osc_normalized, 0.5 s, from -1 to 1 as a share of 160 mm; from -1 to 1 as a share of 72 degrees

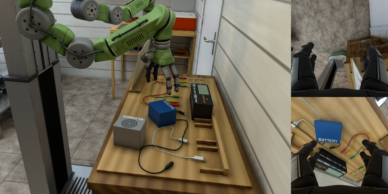R 472 -87 152, 6 6 -100, -67 74 1, 117, tips 19 -66 146, 18 66 146, -18 66 146, -18 -66 146. L 298 612 168, -13 13 -98, 95 -25 -17, 126, tips 18 74 147, 18 -74 147, -18 -74 147, -18 74 147. Base. Camera 515 -992 535, -10 89 -44, 99 13 3

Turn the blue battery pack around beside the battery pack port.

[0.066, -0.242, -0.187, -0.032, 0.043, -0.081, -0.85, 0.000, 0.000, 0.000, 0.000, 0.000, 0.000, 0.000, 0.000, 0.000, 0.000, 0.000, 0.000, 0.000, 0.000, 0.000, 0.000, 0.000, 0.000, -1.00, 0.000, 0.000, 0.000, 0.000, 0.000, 0.000, 0.000, 0.000, 0.000, 0.000, 0.000, 0.000, 0.000, 0.000, 0.000]
